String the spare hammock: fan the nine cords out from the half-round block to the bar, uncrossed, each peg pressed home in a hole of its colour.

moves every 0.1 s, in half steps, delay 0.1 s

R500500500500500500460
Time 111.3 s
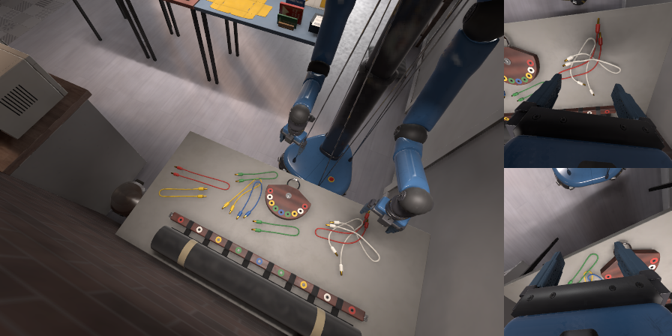C564 R542737388500600500574500432094e572691461 L609716297500600500574500432094e640681367

R498498499501494503460
R496494498504484506460
R493488495507472509500
R491484490510460513460
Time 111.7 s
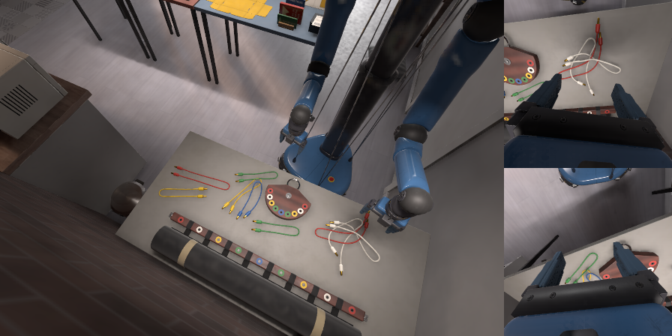C564 R541736388497600502579504439083e572691461 L609716297500600500574500432094e640681367

R488480486513452514460
R485476485517448516466
R484472482520446515500
R484470482522446514500
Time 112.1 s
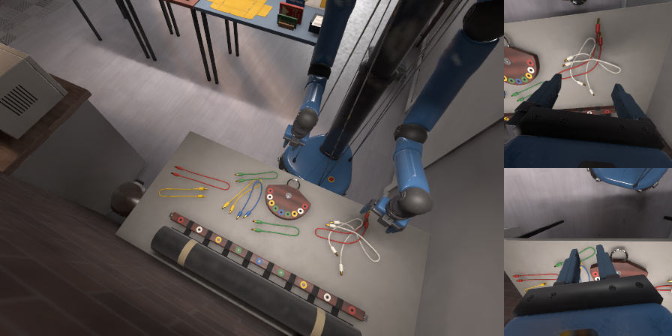C564 R538731385484598509595518473027e571689455 L609716297500600500574500432094e640681367

R483466479522446514500
R483466478523448512500
R482466477526448511500
R481466479528448512500
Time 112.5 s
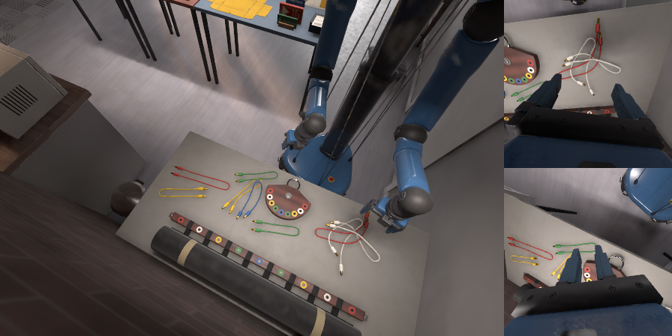C564 R534724380469594517594528517027e571686447 L609716297500600500574500432094e640681367

R481466479530450511500
R483466478533450510500
R483466478533450510500
R483466479533452510500
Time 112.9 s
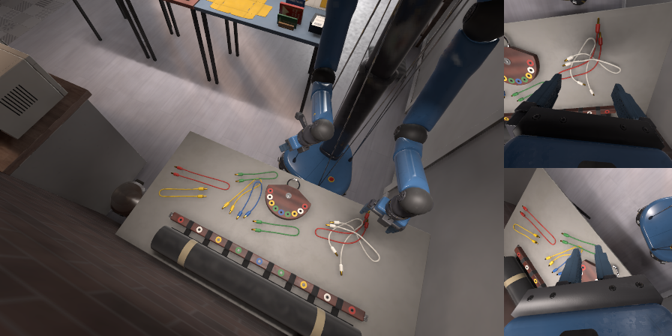C564 R530717375454586523577526558027e571683439 L609716297500600500574500432094e640681367

R485468480535454509500
R486470483540456508500
R487474486536462507500
R491482490531470505500
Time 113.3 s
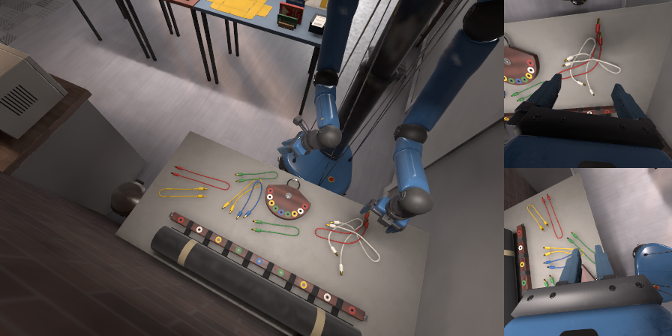C564 R527710371440575528551510585027e573680433 L609716297500600500574500432094e640681367

R494488493518480503500
R498496499508492501500
hold
R500500500
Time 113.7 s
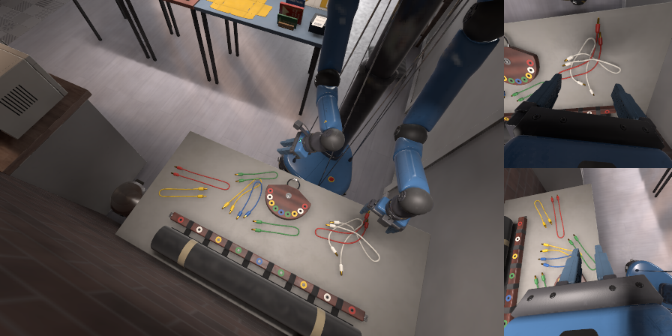C564 R526708370435571529540499591027e573678431 L609716297500600500574500432094e640681367

hold
hold
B501500501
B504498503
B509496506
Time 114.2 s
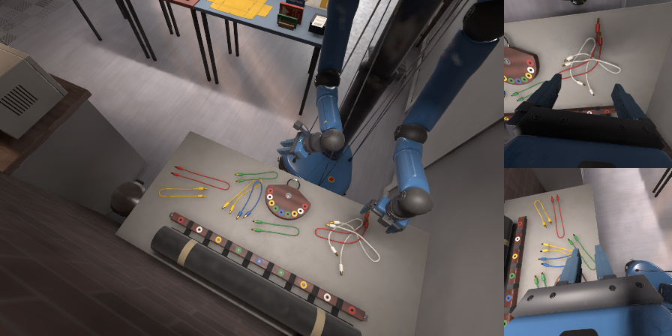C564 R526708369435571529540500591027e573678431 L609716297500600500574500433094e640681367

B513495509
B517494512
B521492515
B524490518
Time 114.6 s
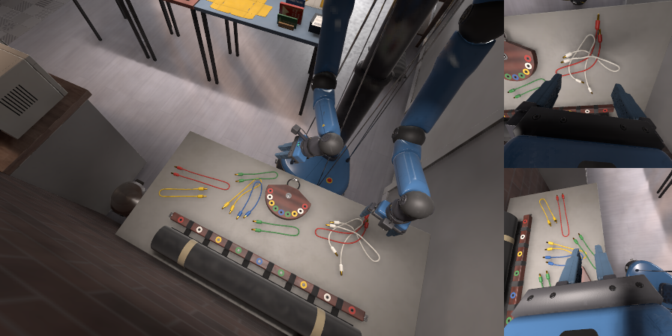C564 R523708363434571527538500593027e569678427 L608715294500600500576500435094e638681364

B527489520
B529489521
B531488522
B532488524
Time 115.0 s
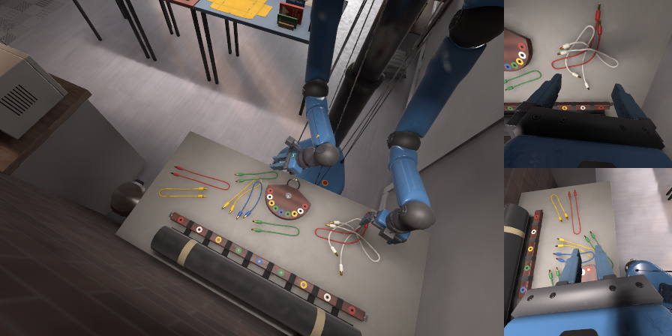C564 R517708350433571523532500595027e560678417 L607716286500600500580500440094e632681359

B533488525
B534487525
B533487524
B532488523
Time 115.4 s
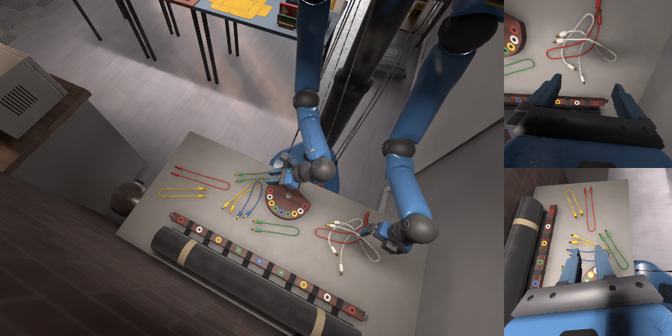C564 R511708334431571518524500597027e549678405 L606716277500600500584500446094e626681352

B531488523
B529488522
B527490520
B524491517
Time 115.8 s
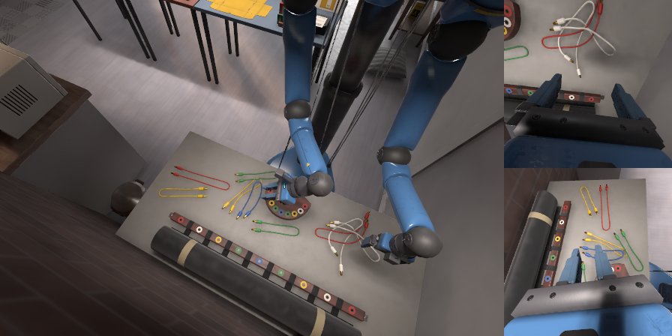C564 R507708320430571513518500598027e540678392 L605716269500600500588500452094e620681345

B521492515
B517493513
B513495510
B509496507
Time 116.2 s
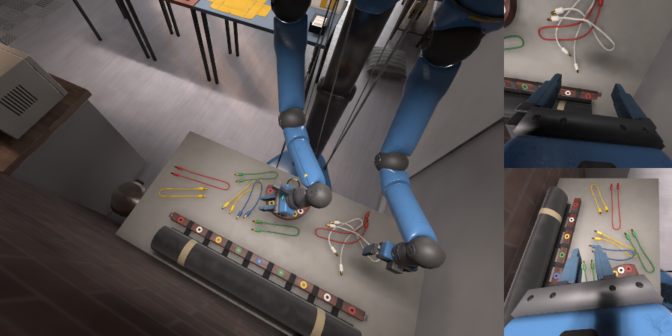C564 R505708310430571510513499599027e534678383 L605716264500600500590500456094e616681340

B505498504
hold
hold
hold
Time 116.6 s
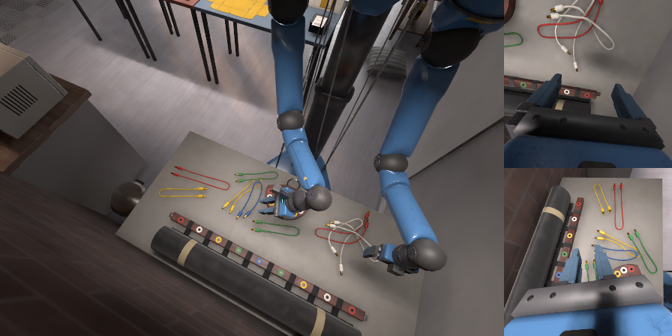C564 R505708308430571509512500599027e533678381 L606716263500600500590500457094e615681339

R500504500 L500504500
R498516499e500516500 L500516500e500516500
R498530499e500532500 L498528499e500532500
R500538500e500542500 L498538499e500540500
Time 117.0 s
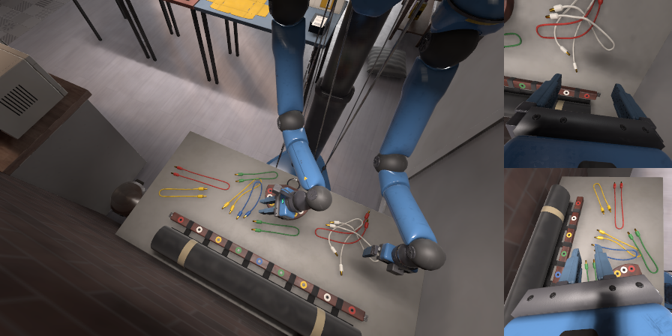C564 R505711308430571509512500599027e533679381 L606718263500600500590500457094e616682339

R500546500e500542500 L500546500e499542502
R502552501e499542502 L502552501e501544503
R502546501e500542500 L502546501e501542503
R500540500e500540500 L499540502e500540500
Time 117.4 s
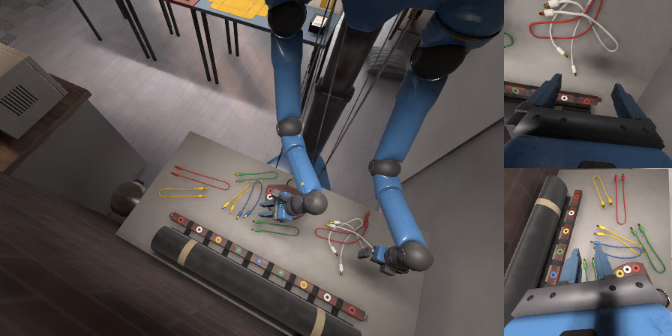C564 R505721308430571509512500599027e533689381 L606729263500600500590500457094e616692339

R500538500e500540500 L499538502e500540500
R499540502e500540500 L500540500e500540500
R499538502e500540500 L500538500e500540500
R500538500e500540500 L500538500e500540500
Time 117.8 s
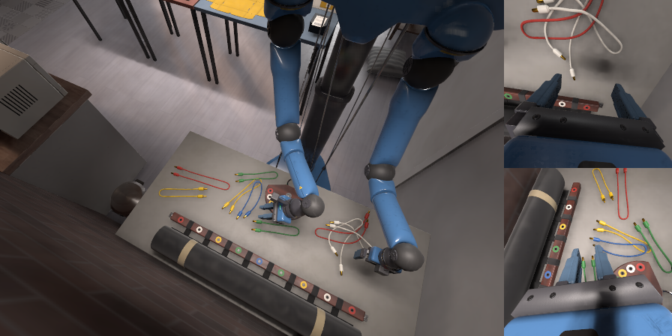C564 R505730308430571509512500599027e533698381 L606738263500600500590500457094e616701339

R500538500e500540500 L500538500e500540500
R500536500e500540500 L500538500e500540500
R500538500e500540500 L500538500e500540500
R500540500e500540500 L500538500e500540500
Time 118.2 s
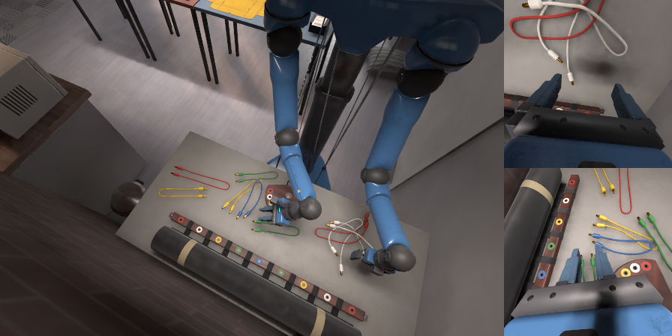C564 R505739308430571509512500599027e533706381 L606747263500600500590500457094e616710339

R500540500e500540500 L500538500e500540500
R500538500e500540500 L499540502e500540500
R500534500e500540500 L499534502e500540500
R502524501e501538498 L500524500e499536497
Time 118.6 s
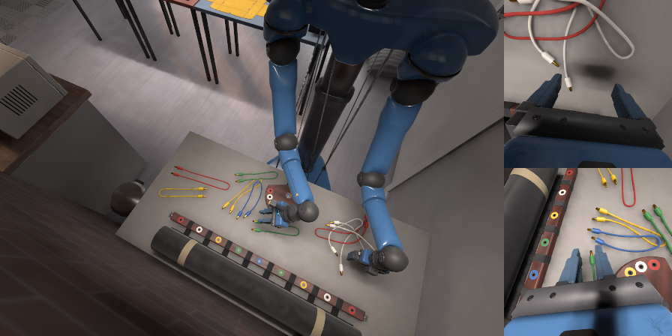C564 R505748308430571509512500599027e533715381 L606756263500600500590500457094e616718339

R501512503e500522500 L500512500e499520497
hold
hold
hold
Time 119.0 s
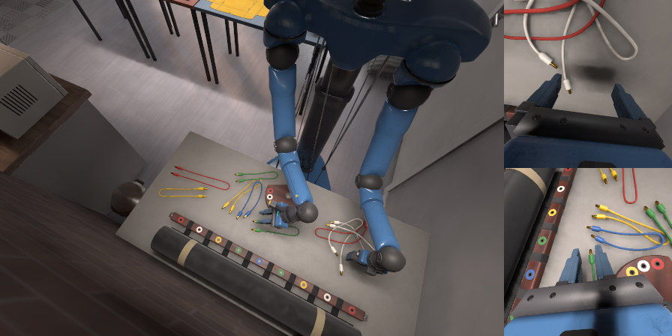C564 R505750308430571509512500599027e533720381 L606758263500600500590500457094e615723339

R500500500
hold
R496518498
R494546499
R493558501
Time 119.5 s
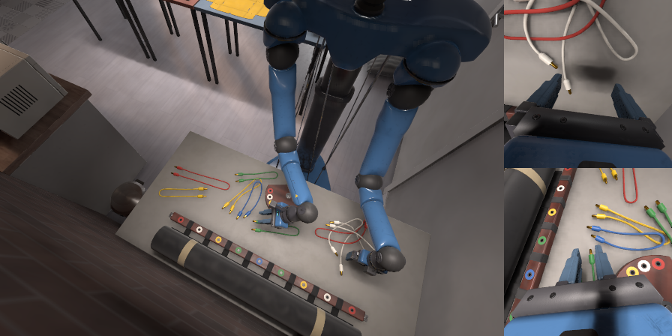C564 R505751308430571509512500599027e533720381 L606758263500600500590500457094e615723339

R495550502
R497534501
R500516500
R500504500
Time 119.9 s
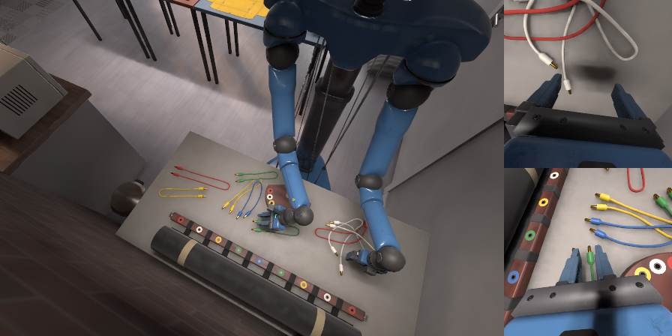C564 R504762308430570509512499599027e532721382 L606758263500600500590500457094e615723339

hold
hold
R500518500498504499500
R502536501498506499500
R502536501500504500500
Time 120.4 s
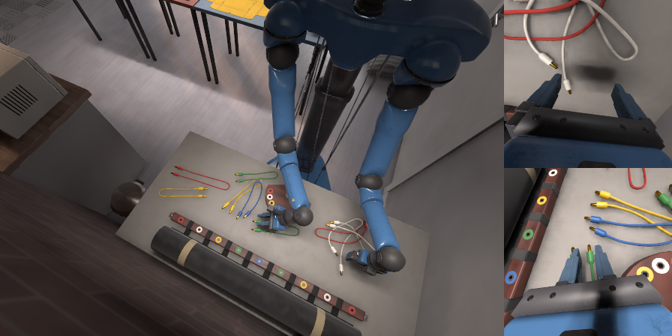C564 R504764308430571509513500599027e532721381 L606758263500600500590500457094e615723339

R500528500500502500500
R500520500
R500512500
hold
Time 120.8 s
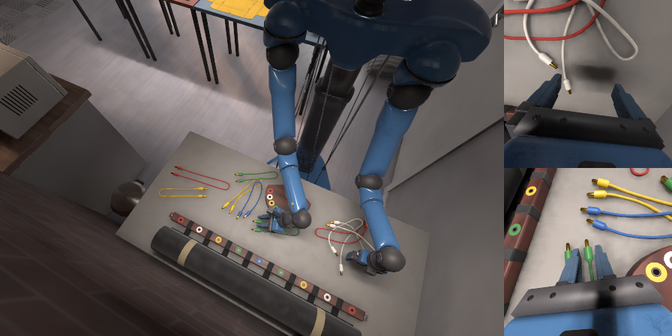C564 R504771308430571511516500599027e532720380 L606758263500600500590500457094e615723339

hold
hold
R500500500500500500473
hold
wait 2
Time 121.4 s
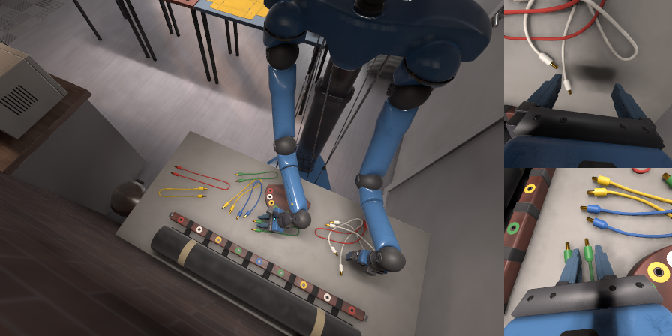C564 R504772308430571511516500599027e532720380 L606758263500600500590500457094e615723339

hold
hold
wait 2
R501478503497502497500
R505458504492506494500
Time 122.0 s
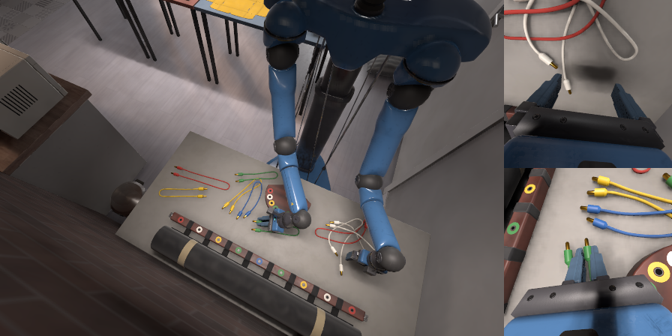C564 R504772308430571511516500599014e532720380 L606758263500600500590500457094e615723339

R513456506480516485500
R521460507470526478500
R529466508464532473500
R535472511463534471500
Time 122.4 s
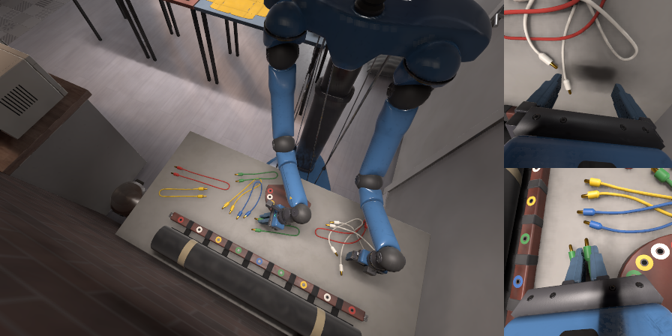C564 R507763309439579507528512595014e531722384 L606758263500600500590500457094e615723339

R536476511461536468500
R538480512460536467500
R539482510459536469500
R541484511461534470500
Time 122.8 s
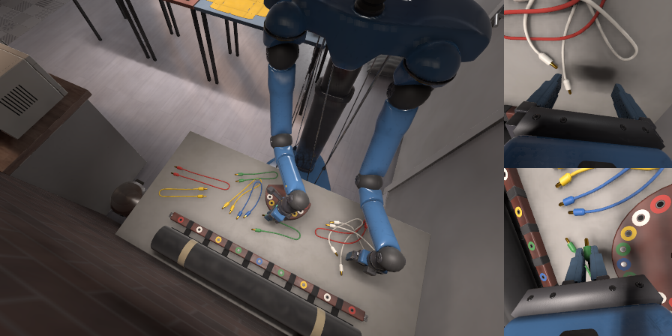C564 R515757311460592494556529577014e529726391 L606758263500600500590500457094e615723339

R541484511461534470500
R541486511460536467500
R540488508460536467500
R538488508459534469500
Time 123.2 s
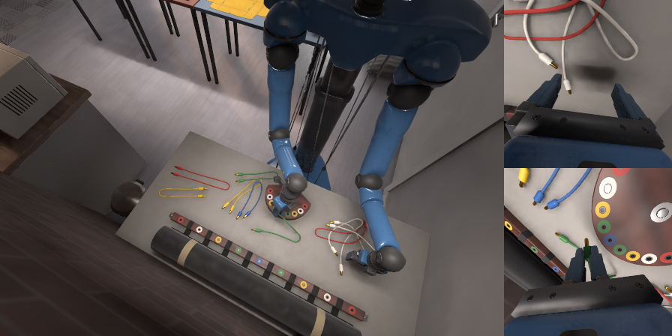C564 R524754314478594474581532549014e528731402 L606758263500600500590500457094e615723339

R535490509459534469500
R534492508460534467500
R532498507460534467500
R528504506461534470500
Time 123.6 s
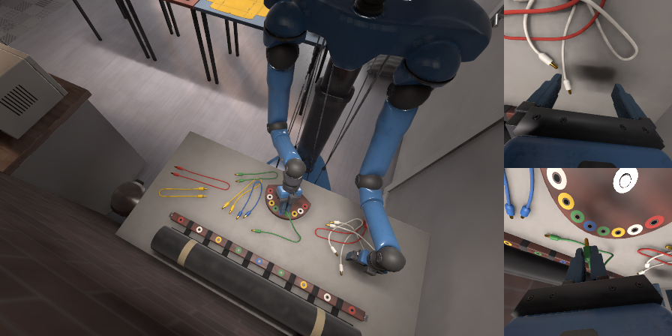C564 R532751315490586449596521516014e526734417 L606758263500600500590500457094e615723339

R520512504467530475500
R512518503474522480500
R508522501484512487500
R504522502
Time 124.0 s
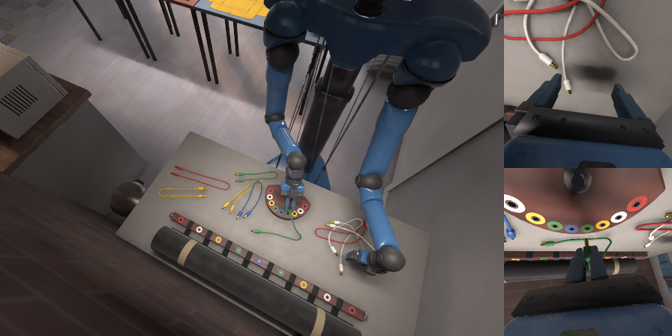C564 R537754316492572431600502491014e524735431 L606758263500600500590500457094e615723339

R500516500
R500508500500500500500
hold
hold
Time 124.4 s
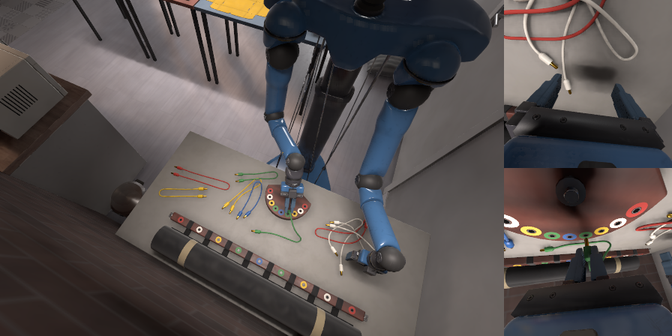C564 R537757316493570429599499489014e523735433 L606758263500600500590500457094e615723339

hold
R500504500
R500508500499500502500
R502510501
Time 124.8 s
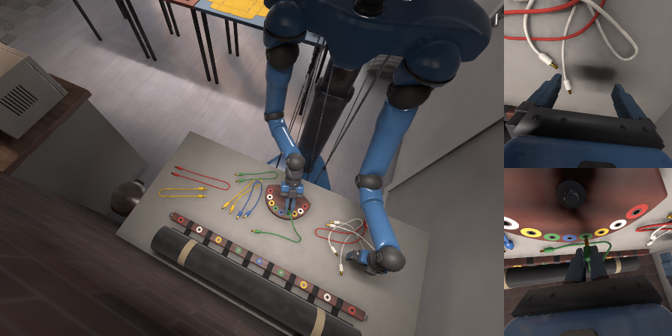C564 R537758316493570429599500489014e523735433 L606758263500600500590500457094e615723339

R502510501
R500510500
R500508500
hold
